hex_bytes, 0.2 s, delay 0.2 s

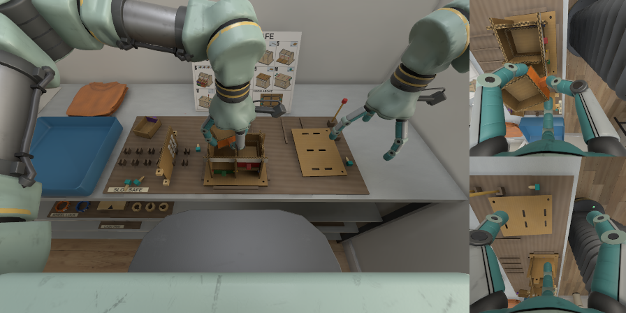R 333 361 324, 0 100 0, -50 0 -86, 134, tips 0 -75 147, 65 37 147, -65 37 147. L -6 353 292, -1 100 5, 41 5 -91, 47, tips 0 5 145, 39 -21 146, -40 -21 146. Base. Head 0 54. Camera 559, 0 82 58, 100 0 0

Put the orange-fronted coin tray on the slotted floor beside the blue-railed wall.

8008008008008008000EA800800800800800800800800800869A048678127F99CAC5A800800800800800800800800800800800800800800
